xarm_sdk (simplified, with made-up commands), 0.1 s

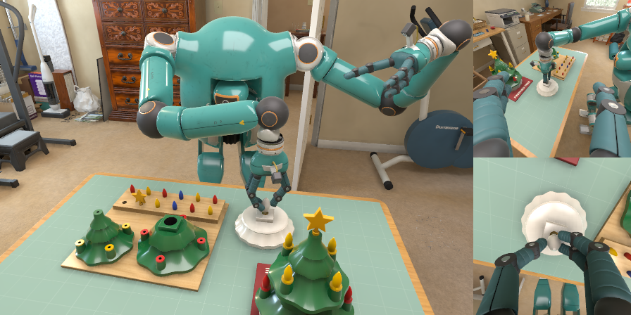R 511 49 87, -1 1 -100, 10 -100 -2, 16, tips 0 -16 145, 12 17 147, -12 16 147. L 428 290 365, 19 -89 -40, -98 -19 -4, 126, tips 0 75 145, 12 -74 147, -12 -74 147. Base. Camera 1129 -82 553, -87 8 -48, 8 100 1
right.set_servo_cartesian([511.2, 49.3, 86.8, -179.1, 0.3, 5.5])
right.set_gripper_position(107)
right.move_thumb(0.0, -16.5, 145.3)
right.move_index(11.5, 16.8, 146.6)
right.move_middle(-11.5, 16.1, 146.5)
left.set_servo_cartesian([428.1, 290.0, 364.8, -174.3, -66.0, -84.4])
left.set_gripper_position(850)
left.move_thumb(0.0, 75.2, 145.4)
left.move_index(11.5, -74.1, 146.5)
left.move_middle(-11.5, -74.1, 146.5)
base.move(0.0, 0.0, 0.0)

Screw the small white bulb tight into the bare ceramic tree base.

right.set_servo_cartesian([512.1, 48.8, 86.8, -179.4, -0.1, 26.0])
right.set_gripper_position(152)
right.move_thumb(0.0, -20.5, 145.3)
right.move_index(11.5, 20.8, 146.6)
right.move_middle(-11.5, 20.1, 146.5)
left.set_servo_cartesian([428.3, 290.0, 364.7, -174.3, -66.0, -84.4])
